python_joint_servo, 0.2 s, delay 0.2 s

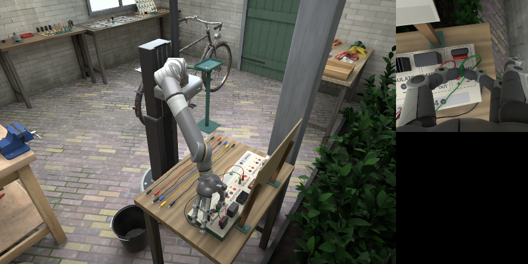R joints 62 69 33 64 -43 35 68, 665 -539 98, 40 -17 -90, -28 -96 5, 5, tips 0 -17 158, 30 106 172, 0 12 159, -30 105 171. Torso joints 889. Base. Camera 973 -1177 1039, -43 68 -59, 84 54 1
arm.servo_j([1.080, 1.211, 0.568, 1.120, -0.749, 0.616, 1.182])
arm.gripper.move(0.005)
arm.move_thumb(0.000, -0.017, 0.158)
arm.move_index(0.030, 0.106, 0.172)
arm.move_middle(0.000, 0.012, 0.159)
arm.move_ring(-0.030, 0.105, 0.171)
torso.move(0.889)
base.move(0.000, 0.000, 0.000)

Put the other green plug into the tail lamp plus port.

arm.servo_j([1.101, 1.177, 0.596, 1.153, -0.780, 0.638, 1.199])
arm.gripper.move(0.000)
arm.move_thumb(0.000, -0.008, 0.152)
arm.move_index(0.030, 0.108, 0.170)
arm.move_middle(0.000, -0.002, 0.152)
arm.move_ring(-0.030, 0.094, 0.177)
torso.move(0.888)
